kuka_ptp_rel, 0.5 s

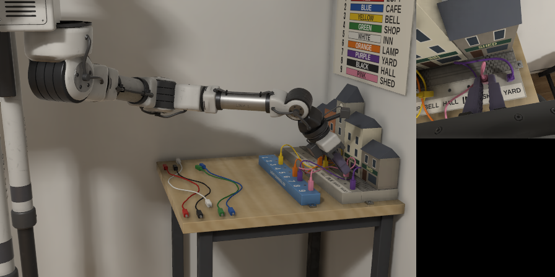R joints -55 74 88 83 -54 -58 -35, 936 133 75, 61 1 -80, 3 -100 0, 11. Torso joints 678. Base. Camera 318 -1146 517, 19 95 -25, 98 -19 0

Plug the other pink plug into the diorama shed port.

PTP_REL {A1 -0.04, A2 -1.86, A3 1.29, A4 -0.67, A5 1.85, A6 1.63, A7 -0.35}
GRIP(0.0)
SET_torso({t1 5.8})
